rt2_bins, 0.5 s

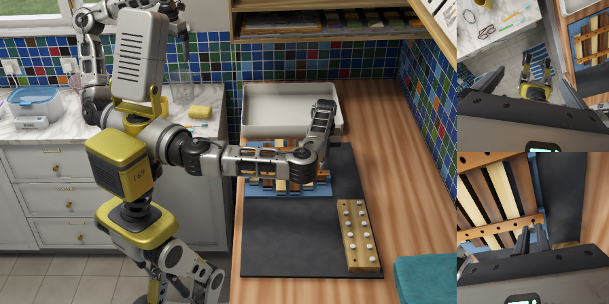R 450 -413 103, 0 0 -100, 57 -82 0, 14. L 322 111 427, 0 0 -100, 0 -100 0, 110. Base. Camera -726 -1005 1132, 61 52 -60, 62 -78 -6

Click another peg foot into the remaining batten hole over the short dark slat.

0 127 127 118 128 128 126 255 128 128 128 128 128 128 0 128 128 128
